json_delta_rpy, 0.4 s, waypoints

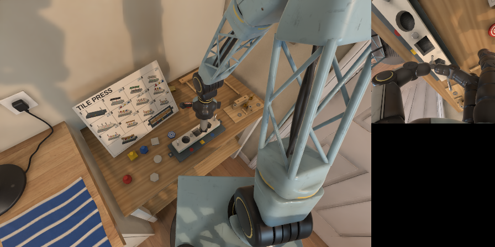R 462 136 915, 1 -1 -100, 100 0 1, 6, tips 0 -17 158, 30 98 176, 0 12 160, -30 94 177. Base. Head 1 59. Camera 8 205 1646, 52 1 -85, 2 -100 0

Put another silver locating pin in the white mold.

{"arm": {"position": {"x": 0.1, "y": -2.1, "z": -2.9}, "rotation": {"roll": 0.0, "pitch": 0.0, "yaw": 0.1}, "grip": 0.00, "thumb": {"thumb_x": 0.0, "thumb_y": 4.1, "thumb_z": -2.4}, "index": {"index_x": 0.0, "index_y": -0.1, "index_z": 0.1}, "middle": {"middle_x": 0.0, "middle_y": -7.5, "middle_z": -3.8}, "ring": {"ring_x": 0.0, "ring_y": 0.7, "ring_z": 0.1}}}
